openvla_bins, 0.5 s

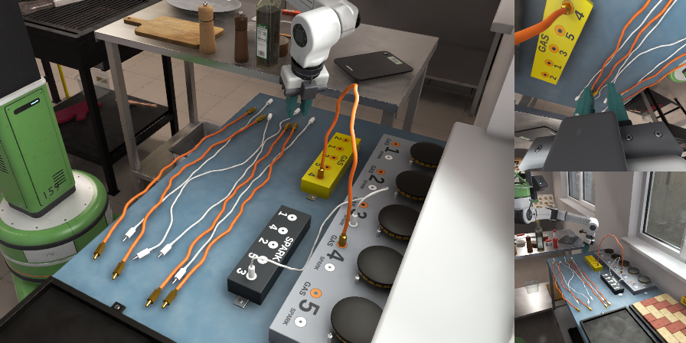R 94 -146 1083, -8 58 81, -97 15 -21, 25. Base. Camera 721, 1 -79 -61

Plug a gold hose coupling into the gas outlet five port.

121 119 182 177 163 164 67 128 128 128
